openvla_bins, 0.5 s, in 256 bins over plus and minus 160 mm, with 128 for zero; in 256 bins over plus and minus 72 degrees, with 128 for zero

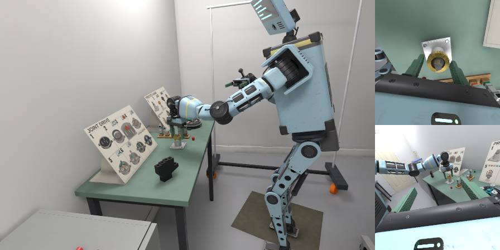R 323 -275 1504, -70 34 -62, -69 -12 71, 110. L -60 68 1302, 7 94 32, -81 -14 58, 64. Base. Camera 1354, -7 -94 -33

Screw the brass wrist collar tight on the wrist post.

128 128 128 128 128 128 255 128 128 128 121 33 95 148 128 128 128
